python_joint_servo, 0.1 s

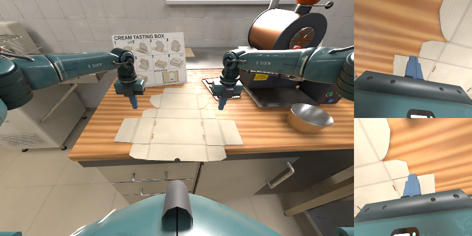R joints 103 26 -117 66 -70 76 -144, 581 -201 62, -1 -1 -100, -2 -100 1, 0. L joints 98 26 -107 63 -78 82 -146, 587 194 63, -1 1 -100, -3 -100 -1, 0. Torso joints 390. Base. Head 0 44. Camera 112 0 437, 72 0 -69, 0 -100 0
right.servo_j([1.801, 0.457, -2.046, 1.153, -1.223, 1.335, -2.514])
right.gripper.move(0.000)
left.servo_j([1.706, 0.451, -1.867, 1.102, -1.357, 1.432, -2.557])
left.gripper.move(0.000)
torso.move(0.390)
base.move(0.000, 0.000, 0.000)
head.move(0.001, 0.760)

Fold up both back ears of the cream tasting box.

right.servo_j([1.765, 0.448, -2.058, 1.133, -1.231, 1.301, -2.523])
left.servo_j([1.670, 0.429, -1.872, 1.069, -1.367, 1.405, -2.566])
head.move(0.004, 0.760)
